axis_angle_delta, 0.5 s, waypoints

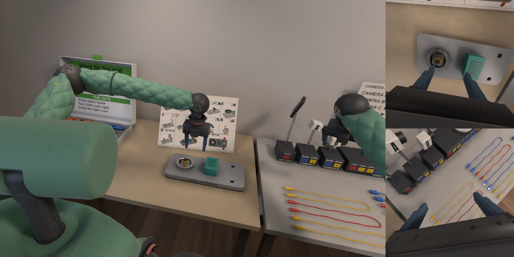R 653 -710 255, 32 -35 -88, -53 -84 14, 110. L 653 -145 141, 1 0 -100, -4 -100 0, 69. Base. Camera -105 -267 679, 85 16 -50, 21 -98 6

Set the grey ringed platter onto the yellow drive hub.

right position: 0.0 -0.1 0.0
left position: 0.8 19.6 -1.4; rotation: -0.01 0.01 -1.00 6.9
base: 0.0 0.0 0.0
